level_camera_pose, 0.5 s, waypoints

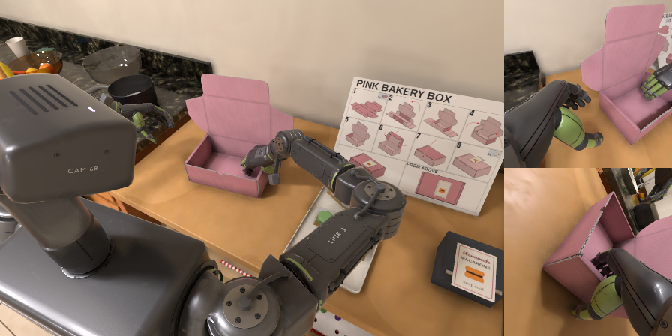R -16 696 688, 11 95 28, -94 1 34, 71, tips 15 2 124, 19 88 125, 4 89 125, -13 84 122, -27 86 109. L -325 569 778, 55 81 -22, -54 15 -83, 60, tips 15 -9 124, 21 -84 125, 4 -84 126, -13 -85 121, -28 -87 109. Base. Camera 714, -5 69 72, 100 7 0
R496674422511595528406501534071t500500500i500500500m500500500r500500500l500500500 L419642444555581478446515417060t500500500i500500500m500500500r500500500l500500500 B500500500

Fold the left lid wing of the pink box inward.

R496676422513596526406504533071i502500500m500499500 L424641465566570471459501409060
